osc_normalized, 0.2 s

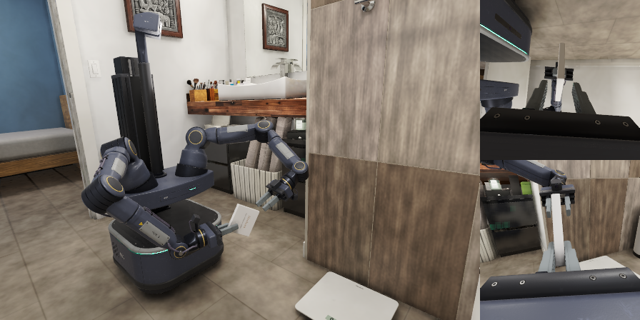R 479 32 361, 31 95 9, 95 -31 0, 14. L 519 158 414, -27 -83 -50, 95 -31 0, 42. Camera 1178 -605 853, -69 68 -24, 71 70 -5

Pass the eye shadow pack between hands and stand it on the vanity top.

[0.000, 0.000, 0.000, 0.000, 0.000, 0.000, 0.80, -0.040, -0.126, -0.073, 0.000, 0.000, 0.000, 0.37]
